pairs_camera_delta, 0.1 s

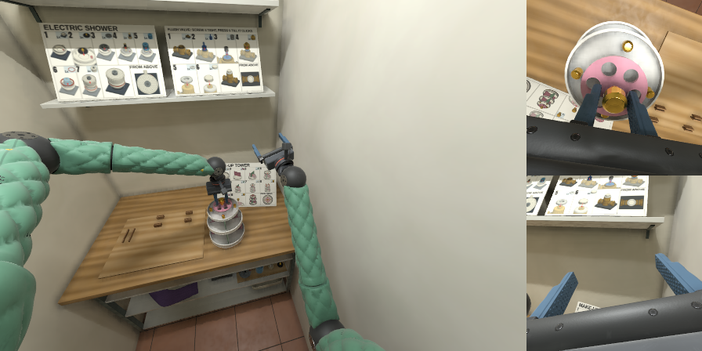R 19 -138 723, -41 -72 57, 90 -41 12, 110. L -208 130 883, -1 80 60, -96 16 -23, 37. Base. Camera 1713, 0 -81 -59

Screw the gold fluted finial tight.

R: position x=+0 y=+0 z=+0 rotation rx=-0.1 ry=+0.0 rz=+0.0 | L: position x=+0 y=+1 z=+0 rotation rx=+0.0 ry=-22.1 rz=-16.3 | base forward=+0 left=+0 turn_left=+0.0
